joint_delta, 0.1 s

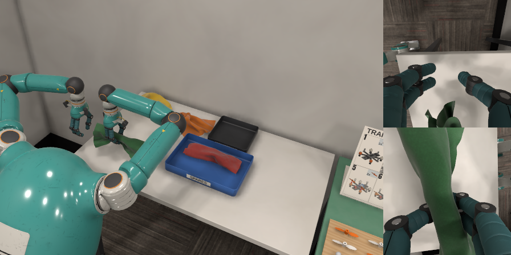R joints 129 42 -70 105 105 -101 -78, 419 -3 99, -1 -9 -100, -99 14 0, 0, tips 0 -12 143, 12 2 146, -12 0 145. L joints 118 76 -63 126 -73 96 74, 416 171 91, 1 0 -100, 100 -9 1, 32, tips 0 25 146, 12 -24 147, -12 -24 147. Torso joints 320. Base. Camera -546 -745 1163, 71 29 -64, 42 -91 5

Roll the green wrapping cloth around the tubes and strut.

R500485482466483489497500t500512495i500489495m500490495 L500500500500500500500501t500500500i500500500m500500500 B500500500
